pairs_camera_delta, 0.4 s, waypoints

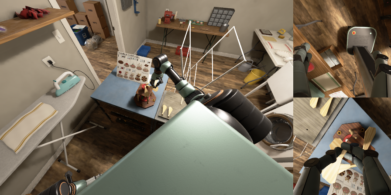R 73 -96 795, -4 55 83, -93 27 -23, 0, tips 0 -9 145, 12 6 145, -12 10 147. L -309 459 500, -4 59 81, 81 -46 37, 126, tips 0 75 145, 12 -74 147, -12 -74 147. Base. Camera 1684, 0 -57 -82

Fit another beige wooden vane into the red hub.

R: position x=-70 y=-52 z=+31 rotation rx=+0.3 ry=-10.4 rz=-7.7 thumb thumb_x=+0 thumb_y=+7 thumb_z=-3 index index_x=+0 index_y=-1 index_z=+0 middle middle_x=+0 middle_y=-10 middle_z=-4 | L: position x=+0 y=+0 z=+0 rotation rx=+0.0 ry=+0.1 rz=-0.1 | base forward=+0 left=+0 turn_left=+0.0
